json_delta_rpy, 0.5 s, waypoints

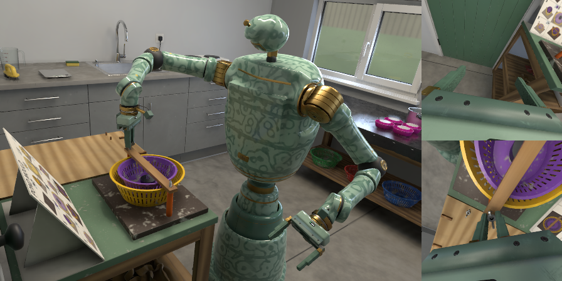R 520 -257 156, 0 0 -100, 79 62 0, 17. L 365 388 34, 86 -18 -48, -13 -98 13, 110. Base. Camera 1056 753 677, -63 -67 -40, -75 66 9

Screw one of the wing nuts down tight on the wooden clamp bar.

{"right": {"position": {"x": 0.5, "y": -0.1, "z": -9.7}, "rotation": {"roll": 0.4, "pitch": 0.3, "yaw": -18.4}, "grip": 0.07}, "left": {"position": {"x": 0.0, "y": 0.2, "z": 0.0}, "rotation": {"roll": 0.0, "pitch": -0.3, "yaw": -0.3}}, "base": {"forward": 0.0, "left": 0.8, "turn_left": 0.0}}
